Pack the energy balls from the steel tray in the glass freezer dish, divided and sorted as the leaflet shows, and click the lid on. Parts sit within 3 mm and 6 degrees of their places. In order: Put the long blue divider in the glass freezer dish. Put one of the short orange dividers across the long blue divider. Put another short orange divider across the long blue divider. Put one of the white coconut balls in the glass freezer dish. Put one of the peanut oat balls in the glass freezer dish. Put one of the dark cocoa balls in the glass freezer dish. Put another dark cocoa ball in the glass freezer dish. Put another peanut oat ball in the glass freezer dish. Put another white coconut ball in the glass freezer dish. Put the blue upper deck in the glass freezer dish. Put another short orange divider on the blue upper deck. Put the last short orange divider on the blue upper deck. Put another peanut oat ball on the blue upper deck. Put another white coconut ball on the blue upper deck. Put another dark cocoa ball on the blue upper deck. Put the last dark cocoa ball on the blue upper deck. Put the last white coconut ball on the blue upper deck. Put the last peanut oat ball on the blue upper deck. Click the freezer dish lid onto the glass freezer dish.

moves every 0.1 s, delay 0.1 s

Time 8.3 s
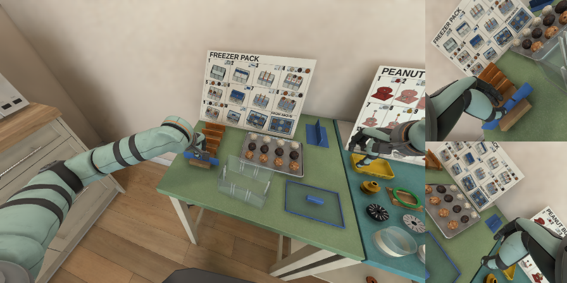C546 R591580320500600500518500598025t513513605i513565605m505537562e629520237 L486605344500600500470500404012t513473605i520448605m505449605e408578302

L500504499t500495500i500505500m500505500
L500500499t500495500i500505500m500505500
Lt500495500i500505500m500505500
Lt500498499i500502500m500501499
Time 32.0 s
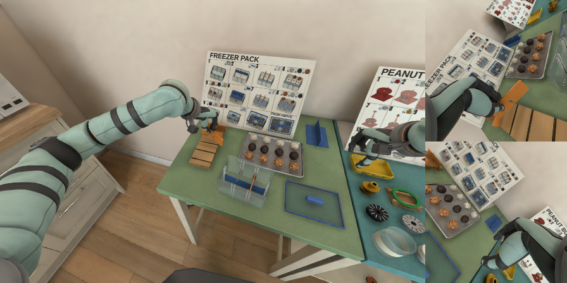C546 R591580320500600500518500598025t513513605i513565605m505537562e629520237 L495590356503600508423507437000t512464604i519455605m505455605e410564309

L511490480502518499500
L512491481502518499500
L512492481502518500500
L512493480502518500500
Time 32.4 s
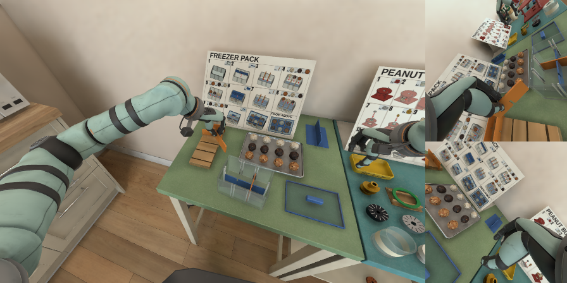C546 R591580320500600500518500598025t513513605i513565605m505537562e629520237 L501586348506599510408510462000t512464604i519455605m505455605e411564309

L512494480502518499500
L512494480502518499500
L512495480502518500500e511506503
L512496480502519500500
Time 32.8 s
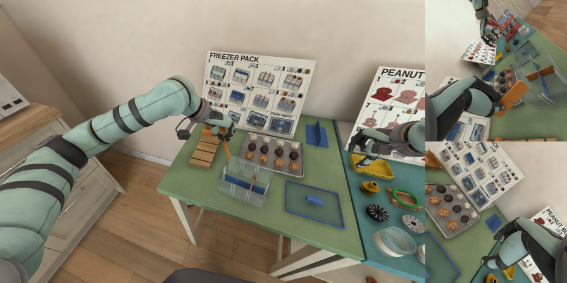C546 R591580320500600500518500598025t513513605i513565605m505537562e629520237 L507584340510599512401511489000t512464604i519455605m505455605e413564310

L512497480502519499500t505466478i496520490m498518489
L513497480502518499500
L512498480502518500500
L512500480502518500500
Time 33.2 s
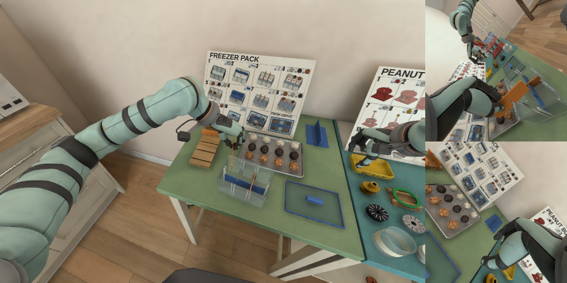C546 R591580319500600500518500598025t513513605i513565605m505537562e629520237 L512583332513598512402512514000t512464604i519455605m506455605e418566312

L512501481502517499500
L509503484502515499500
L505504489501511500500
L502502494500506500500
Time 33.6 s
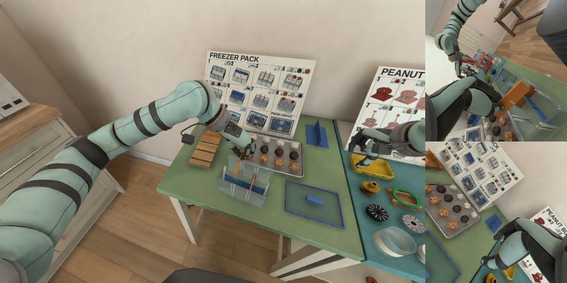C546 R591580320500600500518500598025t513513605i513565605m505537562e629520237 L517584325517598512409511539000t512464604i520455605m506455605e424568313

hold
hold
hold
L499504500499499501500
L498508501498499502500
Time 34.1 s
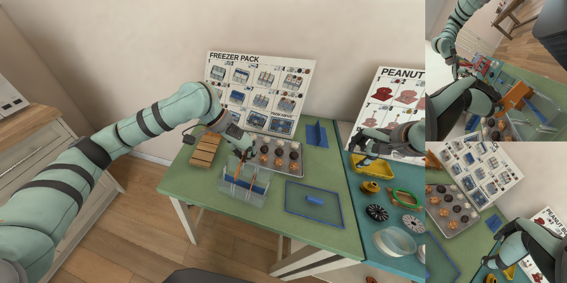C546 R591580319500600500518500598025t513513605i513565605m505537562e629520237 L518585323518598511411511544000t512464604i520455605m506455605e425568313

L498508501498500502500
L498506499
L499504498
L499503498
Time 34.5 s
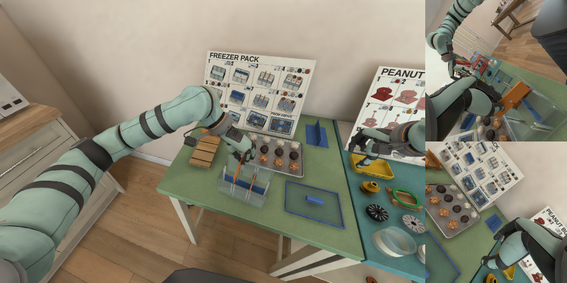C546 R591580319500600500518500598025t513513605i513565605m505537562e629520237 L518589324515599508410510543000t512464604i520455605m506455605e425570312

L499503500497500502500
L499503501493500503500
L500504502490500504500
L501505503490500505500
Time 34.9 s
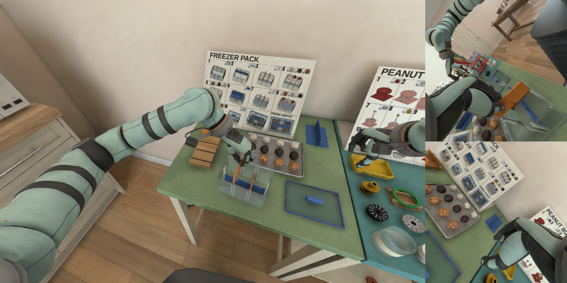C546 R591580320500600500518500598025t513513605i513565605m505537562e629520237 L518591324513599503410510543000t512464604i520455605m506455605e426570313

L501503501494500503500
L500501500498500501500
hold
hold
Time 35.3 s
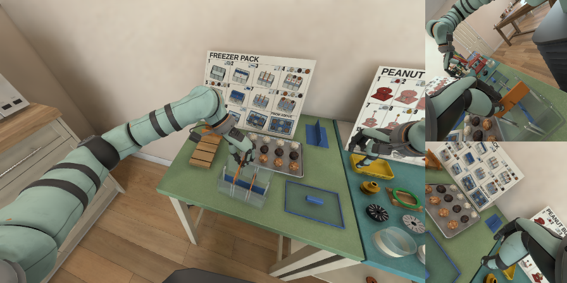C546 R591580319500600500518500598025t513513605i513565605m505537562e629520236 L518593325508599493410510542000t512464604i520455605m506455605e429569314

hold
L499509500
L499519499
L499522499
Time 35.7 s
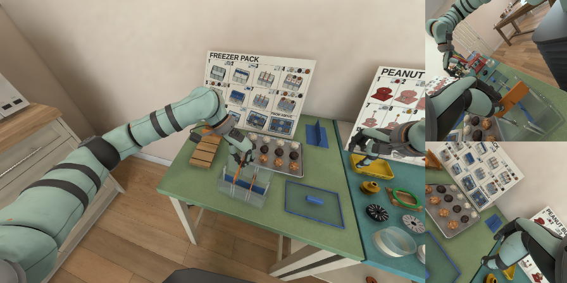C546 R591580319500600500518500598025t513513605i513565605m505537562e629520237 L518595325508599493410510542000t512464604i520455605m506455605e429570313

L499521499
L499521499
L499521499
L499514499
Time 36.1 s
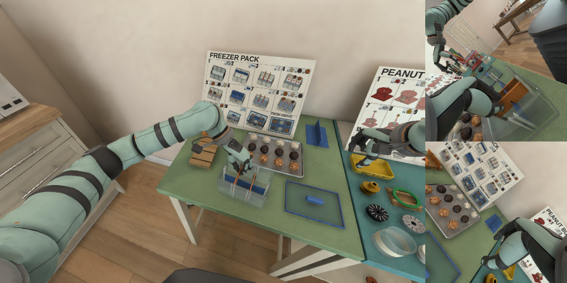C546 R591580319500600500518500598025t513513605i513565605m505537562e629520237 L518605325508599493410510542000t512464604i520455605m506455605e429576311

L499507499
hold
hold
hold
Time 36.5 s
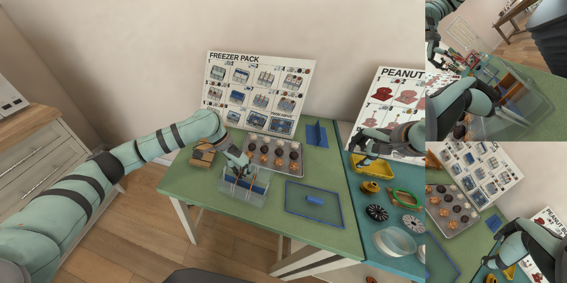C546 R591580319500600500518500598025t513513605i513565605m505537562e629520237 L518610325508599493410510542000t512464604i520455605m506455605e429579310

Lt503481492i498510496m499510495
Lt501500500i500501500m500501500
Lt500501500i500499500m500499500
Lt499501500i500498500m499498500
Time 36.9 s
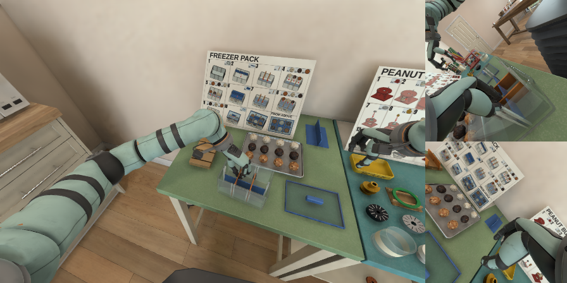C546 R591580319500600500518500598025t513513605i513565605m505537562e629520237 L518610325508599493410510542000t513466605i520454606m507454606e429579310

Lt499501499i500498499m500498499
Lt500502499i500497499m500497499
Lt500509500i500492500m500492500
Li500493500m499493500
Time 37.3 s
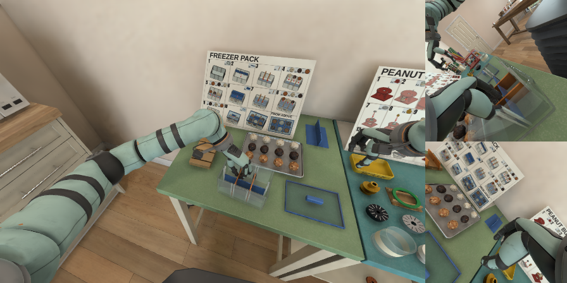C546 R591580319500600500518500598025t513513605i513565605m505537562e629520237 L518610325508599493410510542004t512468604i520452605m506451605e429579310

hold
Lm499499500
hold
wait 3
L499498499
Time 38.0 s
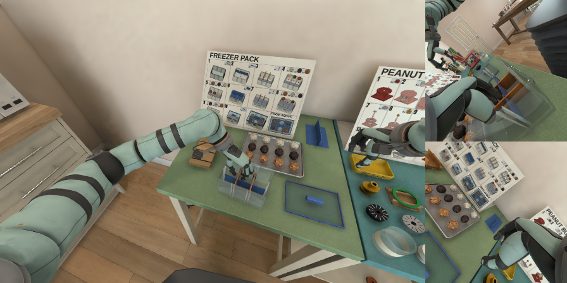C546 R591580319500600500518500598025t513513605i513565605m505537562e629520237 L518610325508599493410510542018t512476605i520445605m505446605e429579310

L499497499
L499491499
L499480499
L499469499
L499461499
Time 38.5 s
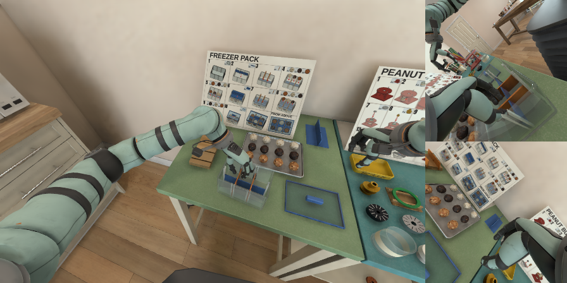C546 R591580319500600500518500598025t513513605i513565605m505537562e629520237 L518606325508599493410510542018t512476605i520445605m505446605e429576311

L498462500500496500500
L497471500499490501500
L493477501499486501500e489490501
L489479502500484501500
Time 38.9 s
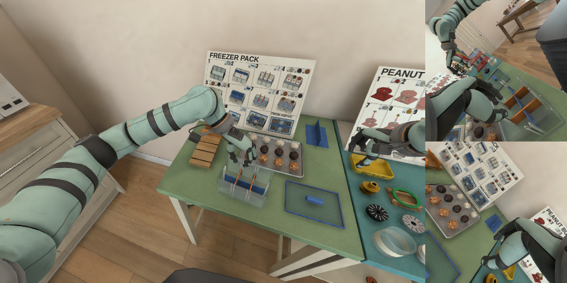C546 R591580319500600500518500598025t513513605i513565605m505537562e629520237 L517591325508600494407509535018t512476605i520445605m505446605e427567314

L485481503500483501500
L481483504500482501500
L479486505500482501500
L479489506499483501500
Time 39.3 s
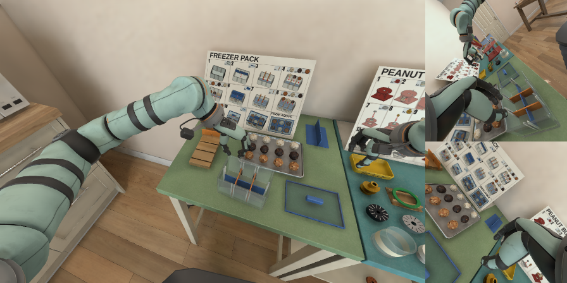C546 R591580319500600500518500598025t513513605i513565605m505537562e629520237 L513584326507600495401508513018t512476605i520445605m505446605e419562313

L478490506499483501500
L478491506500482501500
L477493506500482501500
L477494506500483501500
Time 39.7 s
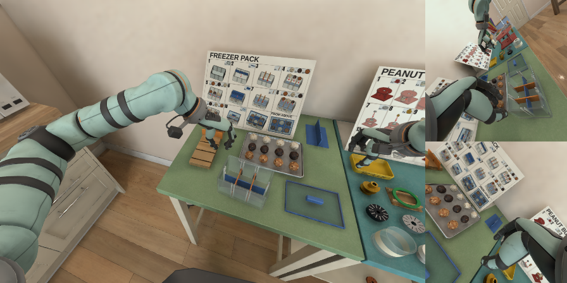C546 R591580320500600500518500598025t513513605i513565605m505537562e629520237 L502579330507600497402506482018t512476605i520445605m505446605e408557310

R494498504502502500500 L477495506500483501500
R484499514504506500500 L476495507500482501500
R474501524505510500500 L476496507499482502500
R466502532507513500500e481500552 L476497507499482502500
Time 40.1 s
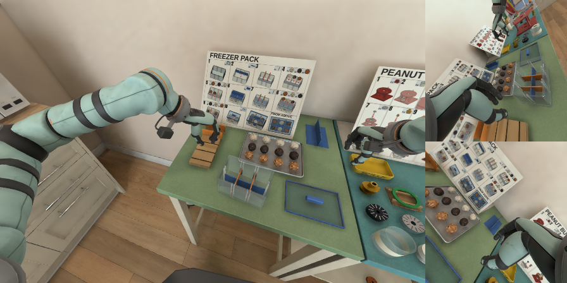C546 R588580323500600503522498597025t513513605i513565605m505537562e628521241 L492577333506600499410505457018t512476605i520445605m505446605e399552305

R462503536509514500500 L476498507500483501500
R461503536510515499500 L477498506500483501500
R461505536510515499500 L477498506500482501500
R461506536510515500500 L477499506500482502500
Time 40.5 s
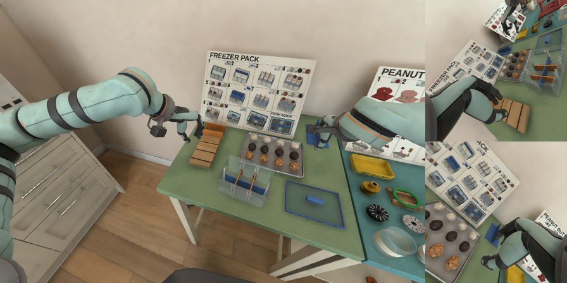C546 R574582336501599512539489591025t513513605i513565605m505537562e617521264 L483577336505600499423503437018t512476605i520445605m505446605e392547300

R461508535510515500500e448501548 L477500506500483502500
R462511535510515500500e439495543 L478500506500483501500
R463514535510515500500e433498538 L477500506500482501500
R464517534510515499500e429505532 L477501506500482502500
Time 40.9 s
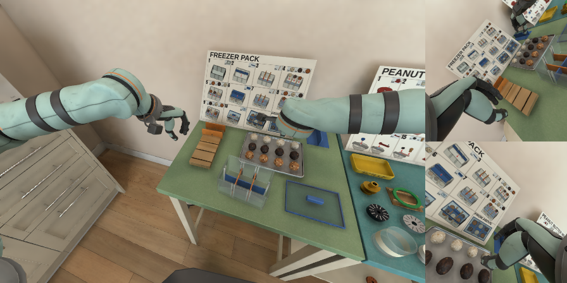C546 R556587355506596526561476575025t513513605i513565605m505537562e595522285 L472577339503600500445502416018t512476605i520445605m505446605e388543295

R468523531509515499500e430514525 L478503506500483502500
R472528526509514500500e432522518 L479502506500483501500
R480529517508512500500e445527511 L483504504500484501500
R491524508506507500500e466523505 L488505502500488501500
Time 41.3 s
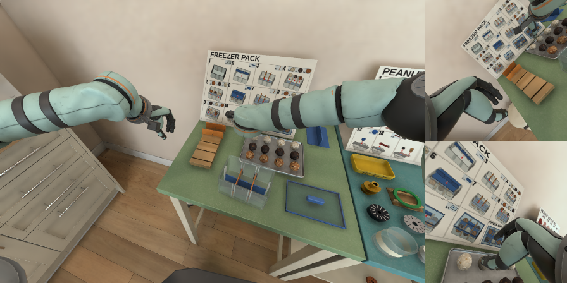C546 R542597369514592536576467556025t513513605i513565605m505537562e565527296 L462579343501600500470501405018t512476605i520445605m505446605e385540291

R498516501504504500500 L494504501500492501500
R501506499 L499500500
hold
hold
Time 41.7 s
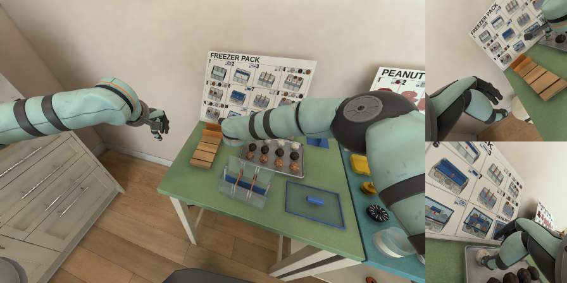C546 R539605371517590540580464548025t513513605i513565605m505537562e556534297 L458581344501600500483500402018t512476605i520445605m505446605e385540291

hold
hold
hold
R502499498 L502498498
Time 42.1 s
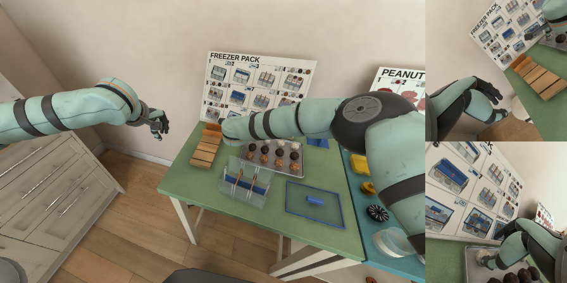C546 R539605371517590540580464548025t513513605i513565605m505537562e556534297 L458581344500600500482500402018t512476605i520445605m505446605e385540291

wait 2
R501498499
hold
R501500499t500503500i500498500
R501512498t500505500i500495500
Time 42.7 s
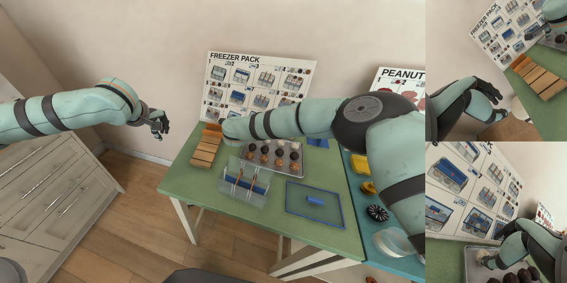C546 R539606371517590540580464548025t513513605i513565605m505537562e556534297 L458581344500600500482500402018t512476605i520445605m505446605e385540291

R501522498
R501517499t500505500i500496500
R500507499t500504500i500496500
Rt500504500i500496500
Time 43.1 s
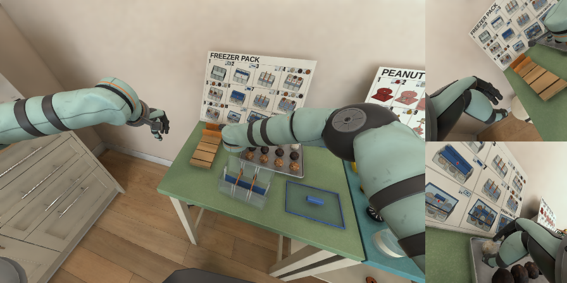C546 R539613371517590540580464548018t513518605i513561605m505537562e555539298 L458581344500600500482500402018t512476605i520445605m505446605e385540291

R501499498t500504500i500501500
Rt500502499i500498499
Rt500505499i500495499m500500498
Rt500503499i501493499m500500497
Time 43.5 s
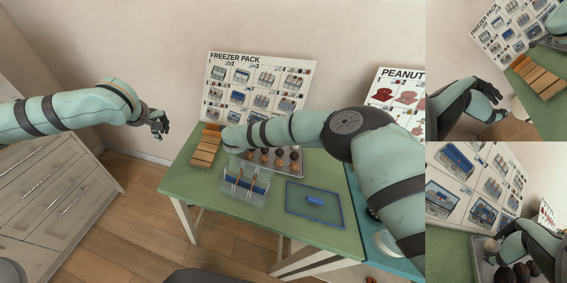C546 R539613371517590540580464548015t513520605i513561605m505537562e555540298 L458581344500600500482500402018t512476605i520445605m505446605e385540291

R501497499t500504499
R501494499m500500497
R501490498t500505499i500496499
R499482496500499500500m500500497
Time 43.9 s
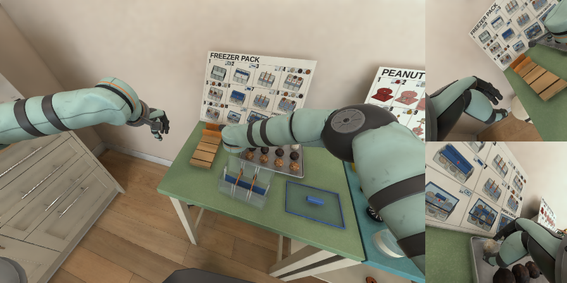C546 R539612371517590540580464548015t513520604i514559605m505537559e555539298 L458581344500600500482500402018t512476605i520445605m505446605e385540291

R497474492
R493468484500498500500
R487466476
R483469469500498500500
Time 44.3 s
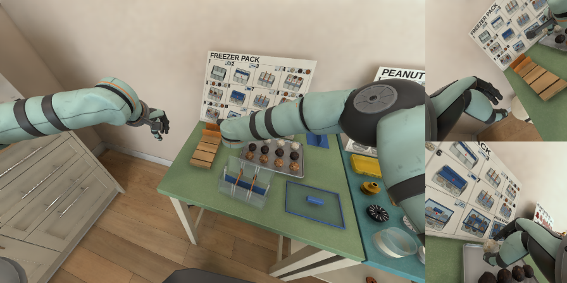C546 R537601367516590541579464550015t513520604i513559605m505537557e557529296 L458581344500600500482500402018t512476605i520445605m505446605e385540291

R480475464500498500500
R479480460499498500500
R478484459499498500500e492481493
R477488459499498500500
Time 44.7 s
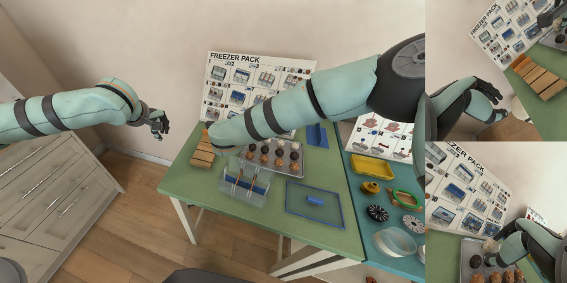C546 R528591351514590541577464553015t513520604i513559605m505537556e555515293 L458581344500600500482500402018t512476605i520445605m505446605e385540291

R478492458499498500500
R478495459500498500500
R480498463
R485503472499499500500
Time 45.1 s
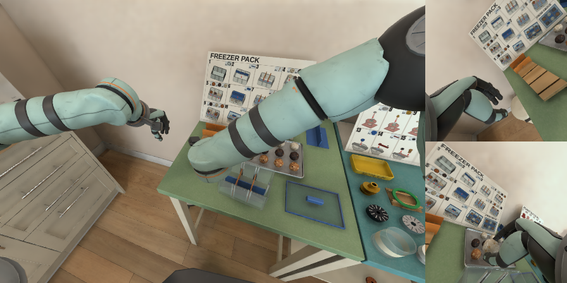C546 R519588336513590542575464555015t513520604i513559605m505537556e549509290 L458581344500600500482500402018t512476605i520445605m505446605e385540292

R490505482
R496503491
hold
hold
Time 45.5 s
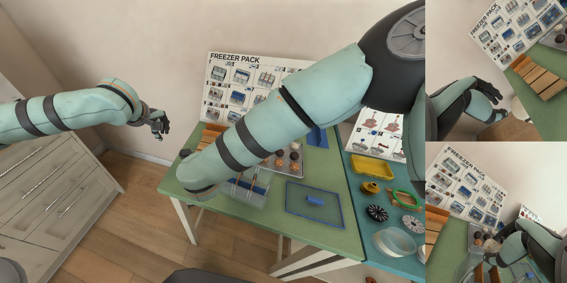C546 R514590327512590541575464556015t513520604i513559605m505537556e544509289 L458581344500600500482500402018t512476605i520445605m505446605e385540292

hold
R500508498
R500517497
R501522498
R501523499500499500500
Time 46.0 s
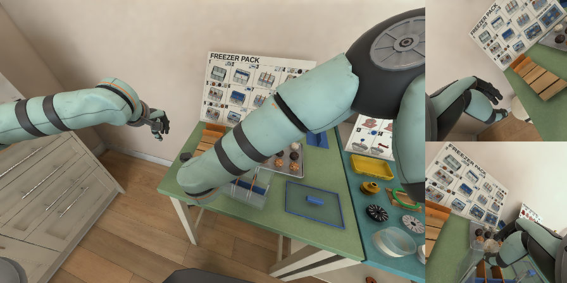C546 R514594327512590541575464556015t513520604i513559605m505537556e543512290 L458581344500600500482500402018t512476605i520445605m505446605e385540292

R501518499e498518506
R501512498
R501505498
R501500499501500501500
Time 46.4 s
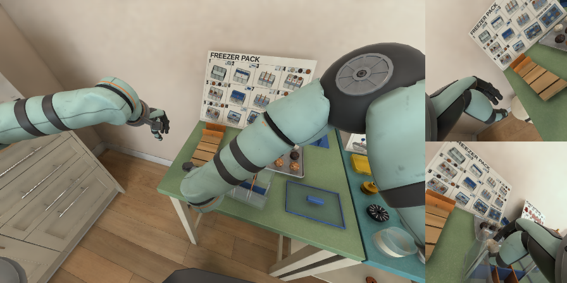C546 R514602327512590541574464557015t513520604i513559605m505537556e541518292 L458581344500600500482500402018t512476605i520445605m505446605e385540291

hold
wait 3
R501498499t500503500i500498500
Rt500501500i500501500
R501496499t500499500
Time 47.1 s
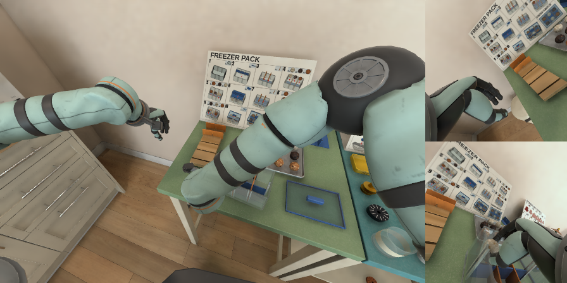C546 R514603327512590542574464556015t513520604i513559605m505537556e541518292 L458581344500600500482500402018t512476605i520445605m505446605e385540291

R501494499t500498500i500502500
R501489499t500497500i500502500
R501483499t500497500i500503500
R501477499t500497500i500504500
